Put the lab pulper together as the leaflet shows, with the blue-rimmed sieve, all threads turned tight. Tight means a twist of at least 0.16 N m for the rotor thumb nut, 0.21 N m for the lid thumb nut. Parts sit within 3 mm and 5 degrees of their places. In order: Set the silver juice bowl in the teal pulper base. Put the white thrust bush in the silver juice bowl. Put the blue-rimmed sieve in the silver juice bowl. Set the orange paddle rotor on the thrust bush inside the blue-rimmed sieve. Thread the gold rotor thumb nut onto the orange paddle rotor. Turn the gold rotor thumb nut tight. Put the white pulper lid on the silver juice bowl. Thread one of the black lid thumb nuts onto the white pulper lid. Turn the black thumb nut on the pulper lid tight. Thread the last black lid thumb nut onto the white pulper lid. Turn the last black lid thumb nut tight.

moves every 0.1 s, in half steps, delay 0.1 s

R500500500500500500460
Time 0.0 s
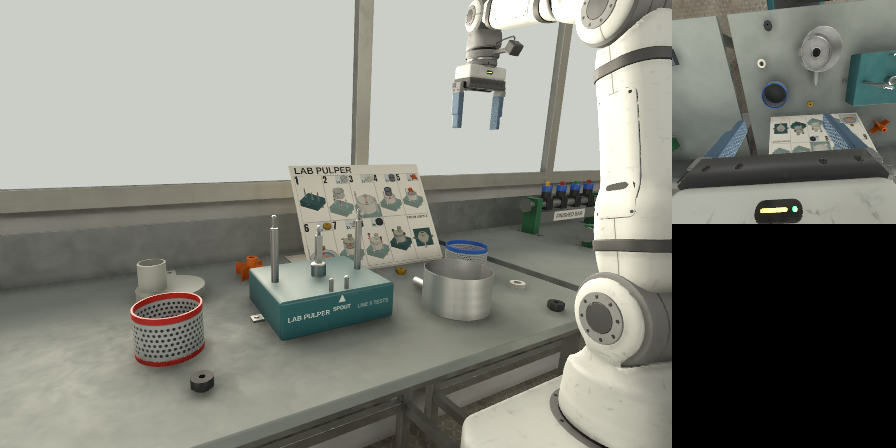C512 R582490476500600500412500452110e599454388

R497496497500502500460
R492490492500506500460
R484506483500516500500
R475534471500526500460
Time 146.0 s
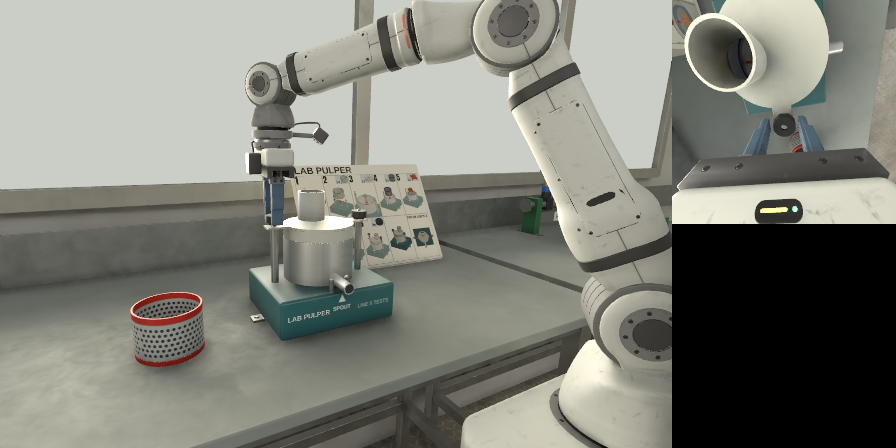C512 R475534420499600500550500413039e560463385

R500500500500390500500
R500498500500390500500
R500500500500390500500
R500500500500416500500
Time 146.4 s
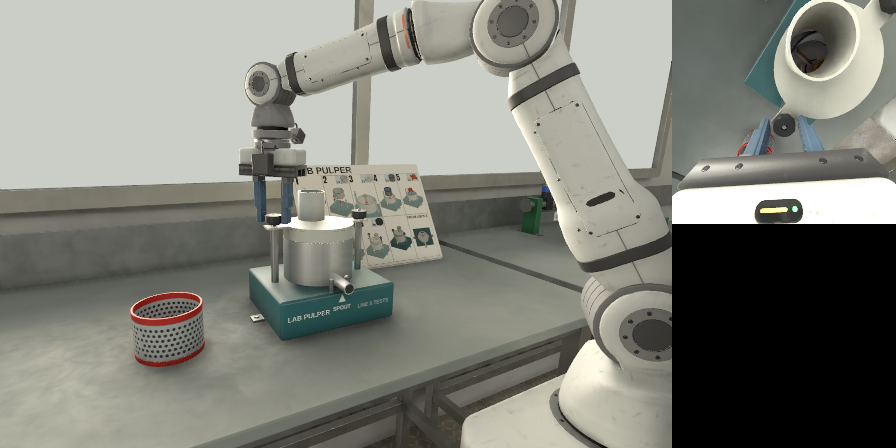C512 R475534420500600500598500478039e560463385

R500500500500460500500
hold
hold
R500500500501500502486
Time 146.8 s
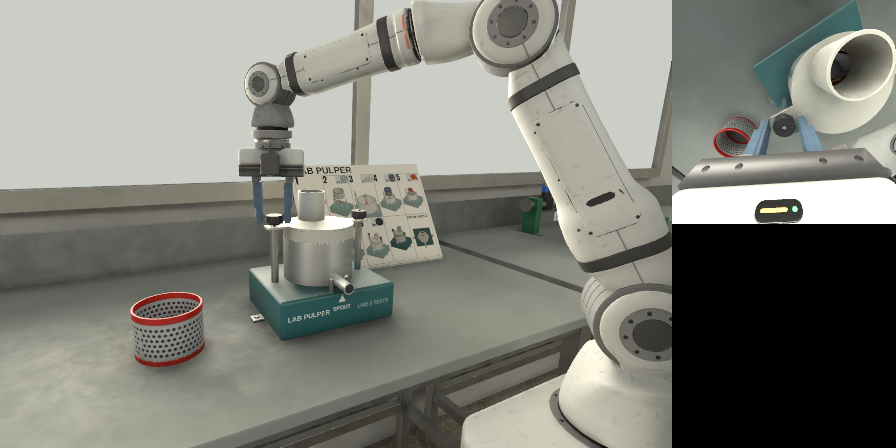C512 R475534420500600500600500506039e560464385

hold
R500498500500500500500
hold
hold
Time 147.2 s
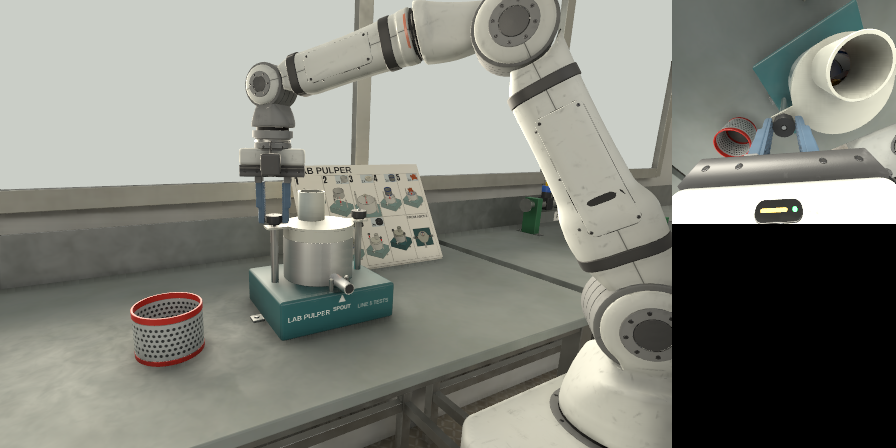C512 R475535420499600500600501506031e560463385

hold
R500498500500508500492
R500498500500546500500
R500498500500588500500
R500498500500606500500
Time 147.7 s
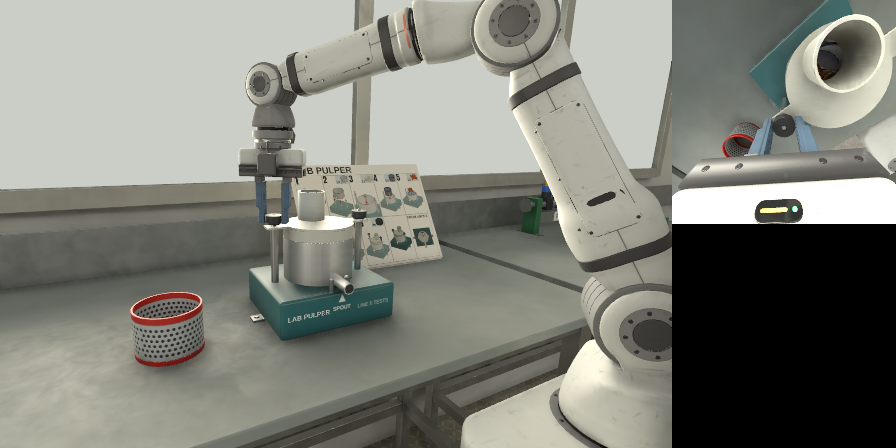C512 R475535420499600500598501483031e560463385

R500498500500608500500
R500498500500610500500
R500498500500610500500
R500498500500610500500
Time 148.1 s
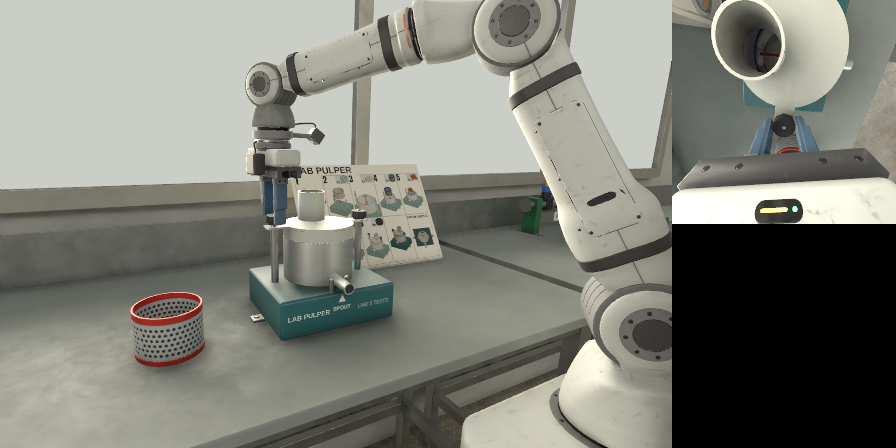C512 R475535420499600500554500416031e560463385

R500498500498610501500
R500498500498610501500
R500498500500610500500
R500498500498610501500
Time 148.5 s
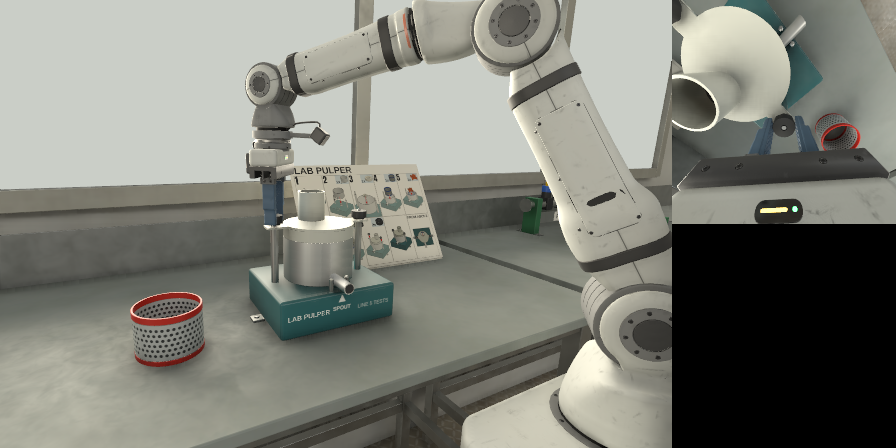C512 R475535420499600500475500403031e560463385

R500498500498610501500
R500500500500610500500
R500500500500610500500
R500500500498610501500
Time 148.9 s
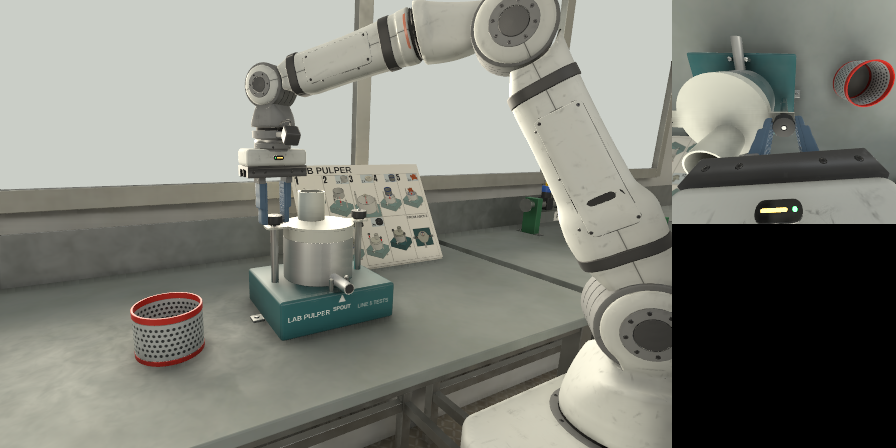C512 R475535420500600500412500452031e560463385

R500500500498610501500
R500500500500610500500
R500500500500610500500
R500500500500610500500
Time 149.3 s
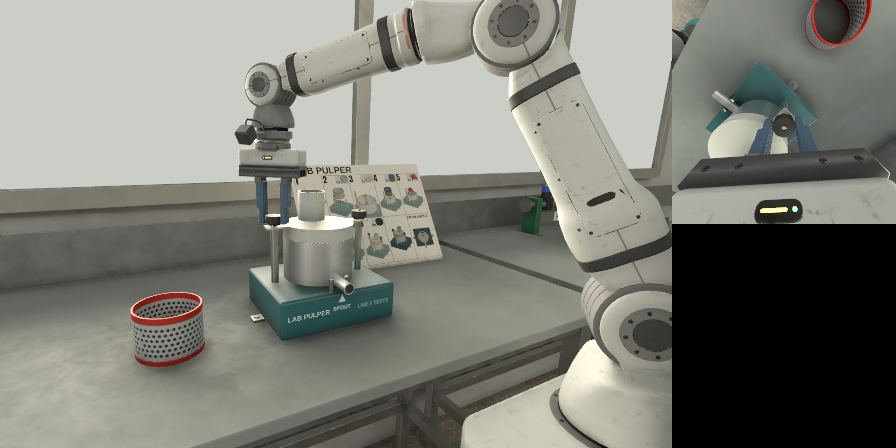C512 R475535420500600500405500532031e560463385

R500500500500610500500
R500500500500608500500
R500500500500608500500
R500500500500610500500
